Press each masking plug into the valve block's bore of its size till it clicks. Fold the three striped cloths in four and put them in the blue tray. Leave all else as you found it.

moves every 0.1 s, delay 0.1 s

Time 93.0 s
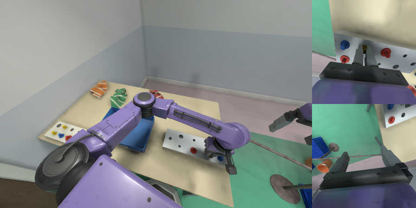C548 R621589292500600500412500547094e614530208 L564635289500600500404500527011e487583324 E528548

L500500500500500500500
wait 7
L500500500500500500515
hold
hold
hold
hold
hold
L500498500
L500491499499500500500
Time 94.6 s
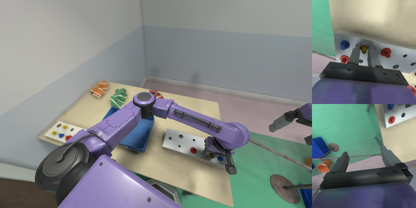C548 R621589292500600500412500547094e614530209 L564635289500600500404500527026e487583324 E528548

L500482499
L497472501e498484503
L491466505500501500500e493480506
L478465511e480480513
L466469518e467480518
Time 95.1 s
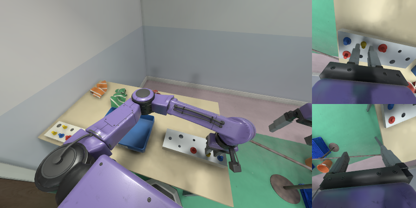C548 R621590292500600500412500547094e614530209 L562626289500600500404500528026e486577325 E528548

L456478524e457487521
L450489527e449496521
L448496528e446500518
L448499528e445501514
L448500529e443501510
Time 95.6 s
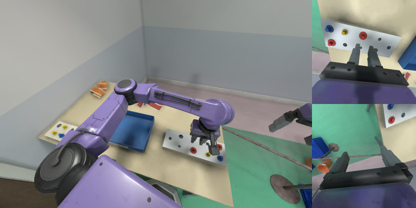C548 R621590292500600500412500547094e614530208 L544618299501600500404501528026e467573334 E528548

L448500529e442503506
L448500529e441505502
L448499529e441505497
L448500530e440503493
R500500500 L448500529e440503488
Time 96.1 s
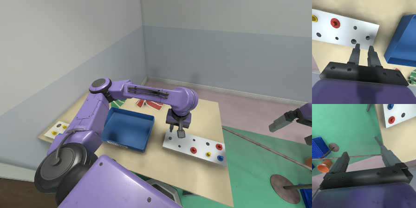C548 R621589292500600500412500547094e614530208 L521617313501600500404501528026e440574336 E528548

L448501529e442502484
L448500528e445504479
L448500528
L447500527500500501497
L446501526500500501497
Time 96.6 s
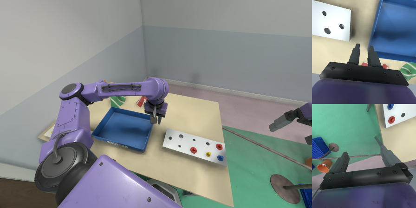C548 R621589292500600500412500547094e614530208 L497616326501600500404501528026e414575328 E528548

L446501525
L445501524
L445500523
L444500521
L444500519
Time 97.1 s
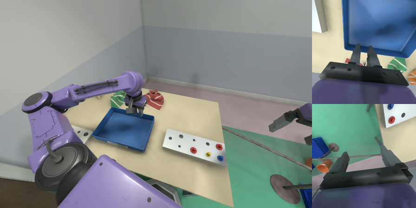C548 R621590292500600500412500547094e614530209 L473617337500600500404500528023e393574312 E528548

L443501517
L443501514e478492458
L443501511
L442500509
L442500507
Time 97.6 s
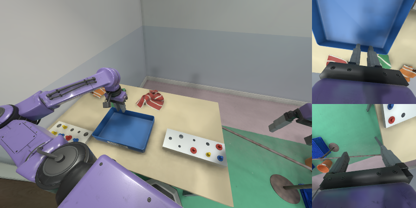C548 R621590292500600500412500547094e614530209 L447617344500600499404500528023e381571293 E528548

L442500505
L442501503
L442501501
L442502499
L442502498
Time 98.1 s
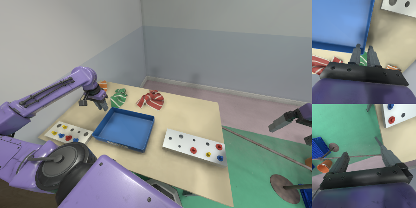C548 R621590292500600500412500547094e614530209 L421617347500600500404500528023e376570276 E528548

L441502496
L441503495
L442503493
L443504490
L444506487
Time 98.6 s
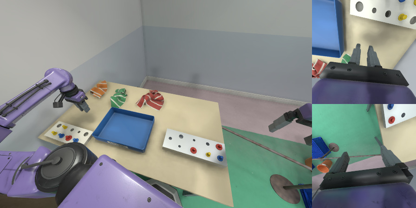C548 R621590292500600500412500547094e614530209 L394619345500600500404500528023e375571264 E528548

L446511483
L451519479
L458525476
L466527476e504517478
L473525478e504516482
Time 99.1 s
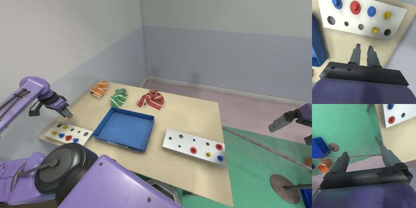C548 R621590292500600500412500547094e614530209 L370625337500600500404500528023e375576254 E528548

L480521483e504515485
L486515487
L492508493500499500500
hold
hold
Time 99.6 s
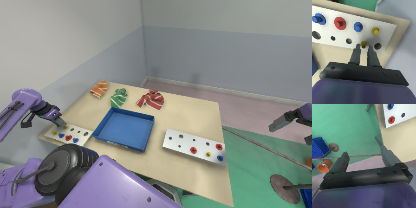C548 R621589292500600500412500547094e614530209 L361634330500600500404500528023e377581247 E528548

hold
L500505500
L501511499
L500514499
L500513499
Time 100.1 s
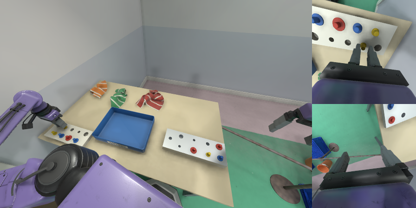C548 R621590292500600500412500547094e614530209 L361636329500600499404500528023e377582247 E528548

L500509500
L500507499
L500503500
hold
hold
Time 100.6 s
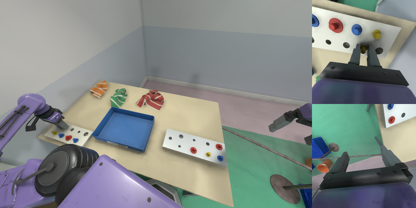C548 R621590292500600500412500547094e614530209 L361640329500600500404500528023e377583247 E528548

L500500500500500500477
hold
hold
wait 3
L500493500
L500484500
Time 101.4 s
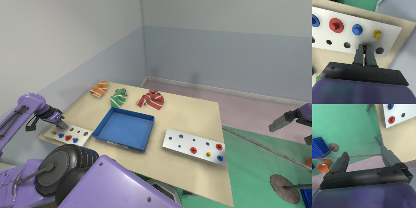C548 R621590292500600500412500547094e614530209 L361640329500600500404500528011e377583247 E528548

L501473501e499491500
L504466503e498487503
L515462512e497485508
L527464521
L538469528
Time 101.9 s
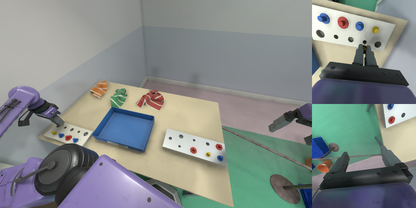C548 R621590292500600500412500547094e614530209 L363628331500600500404500528011e377579248 E528548

L544476529
L549484525
L553490520
L556494515
L557495512
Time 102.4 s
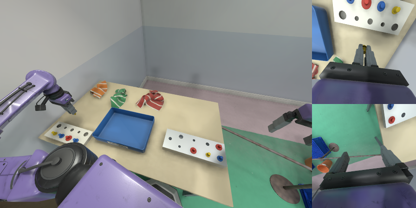C548 R621590292500600500412500547094e614530208 L383618342500600499404500528011e375571259 E528548

L558497509e500498522
L558497507
L558498504
L559498503
L559499501
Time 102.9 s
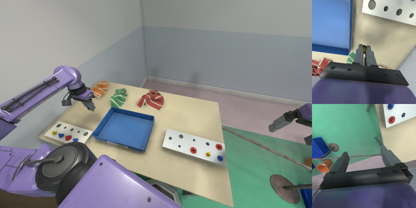C548 R621590292500600500412500547094e614530209 L409616346500600500404500528011e375569270 E528548

L559499500
L558498498
L558499496
L559499493
L559499491
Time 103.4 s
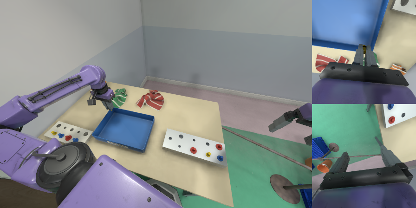C548 R621590292500600500412500547094e614530209 L436616346500600500404500528011e378569286 E528548

L558499489
L557500487
L556500485
L556500484
L556500483
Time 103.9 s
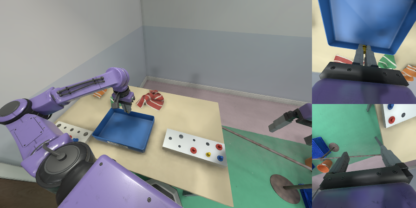C548 R621590292500600500412500547094e614530209 L462615341500600500404500528011e388573305 E528548

L556501482e542510541
L556501481e545510539
L556501481e548508536
L556501481e550505532
L556501481e553502529
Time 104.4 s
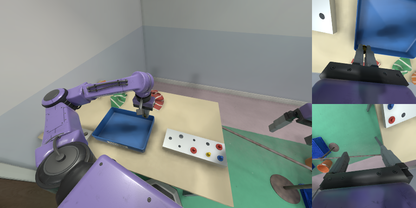C548 R621589292500600500412500547094e614530209 L488615332499600500404500528011e406577324 E528548

Re500500500 L555502480e555501524
L555503480e555501520
L555501480e559499515
L555503480e558500511
L555503479e557499507
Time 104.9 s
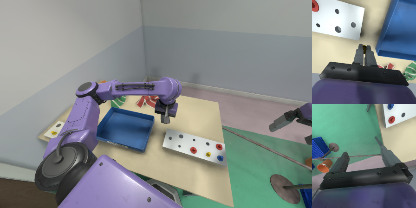C548 R621589292500600500412500547094e614530209 L513616323499600500404499528011e432577335 E528548

L555504479e559500502
L554505479e557501498
L553507479e555503494
L546513481e546507492
L538515483e538509491
